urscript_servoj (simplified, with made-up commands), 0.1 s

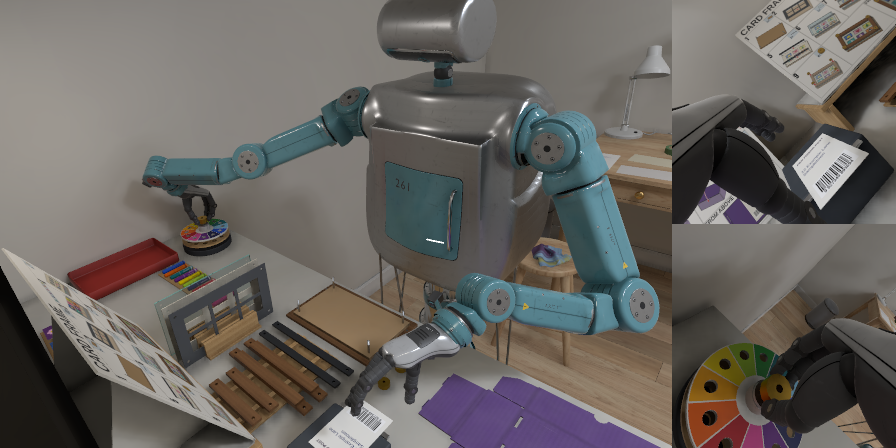R joints 60 39 42 29 -49 -109 115, 319 -692 915, 0 0 -100, -99 -10 0, 22, tips 14 28 124, 24 66 125, 6 64 125. L joints 7 32 -17 125 11 -51 23, 497 198 947, 46 -12 -88, -85 23 -48, 96, tips 15 12 123, 21 -106 124, 4 -106 125. Torso joints 344. Base. Camera 849 511 1496, -60 -66 -46, -71 70 -8
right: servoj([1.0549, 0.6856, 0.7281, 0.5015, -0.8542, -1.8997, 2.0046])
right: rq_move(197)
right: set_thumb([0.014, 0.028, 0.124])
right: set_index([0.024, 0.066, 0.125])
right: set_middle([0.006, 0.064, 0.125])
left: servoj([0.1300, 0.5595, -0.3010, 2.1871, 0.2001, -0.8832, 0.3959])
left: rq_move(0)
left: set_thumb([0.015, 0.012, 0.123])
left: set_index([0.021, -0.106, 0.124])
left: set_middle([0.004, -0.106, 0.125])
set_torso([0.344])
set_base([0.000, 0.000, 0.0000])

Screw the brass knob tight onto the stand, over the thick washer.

right: servoj([1.0434, 0.6823, 0.7272, 0.5234, -0.8532, -1.8996, 1.9795])
right: rq_move(236)
right: set_thumb([0.017, 0.050, 0.116])
right: set_index([0.022, 0.056, 0.122])
right: set_middle([0.006, 0.056, 0.121])
left: servoj([0.1282, 0.5606, -0.2999, 2.1894, 0.2001, -0.8833, 0.3965])
set_base([0.000, 0.000, -0.0002])
